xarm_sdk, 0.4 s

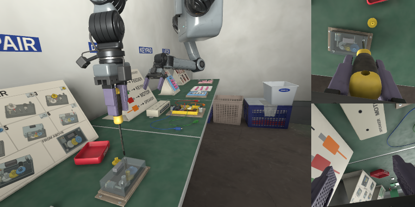R 290 49 160, 35 51 -79, -82 58 0, 94. L 398 597 197, 0 0 -100, -47 -88 0, 36. Base. Camera 309 1042 320, -3 -97 -25, -100 5 -7
right.set_servo_cartesian([290.5, 49.2, 159.9, 179.8, 38.1, -125.4])
right.set_gripper_position(850)
left.set_servo_cartesian([398.3, 596.9, 197.1, -179.9, 0.0, -27.9])
left.set_gripper_position(324)
base.move(0.0, 0.0, 0.0)

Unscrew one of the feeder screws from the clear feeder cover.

right.set_servo_cartesian([291.3, 49.1, 160.1, 179.8, 38.1, -125.3])
left.set_servo_cartesian([399.7, 596.3, 198.5, -179.9, 0.0, -44.3])
left.set_gripper_position(0)
base.move(0.1, -0.1, 0.0)
